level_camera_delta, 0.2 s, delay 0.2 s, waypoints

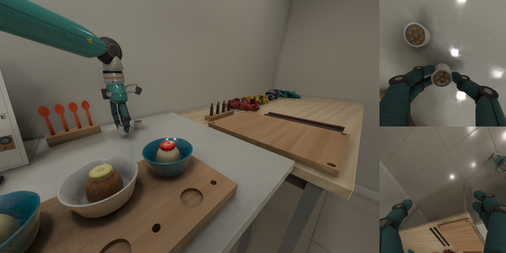R 529 -124 -105, 23 97 13, -96 25 -16, 112, tips 0 -65 145, 12 64 147, -12 63 147. L -233 180 448, 1 100 0, 66 -1 -76, 29, tips 0 23 145, 12 -22 147, -12 -23 146. Base. Head 19 22. Camera 222, 0 37 93, 100 0 0

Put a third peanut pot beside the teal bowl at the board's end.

R500499500500500500501t500500500i500500500m500500500 L501474499499500500485t500493498i500505498m500505498 B500500500 E500500
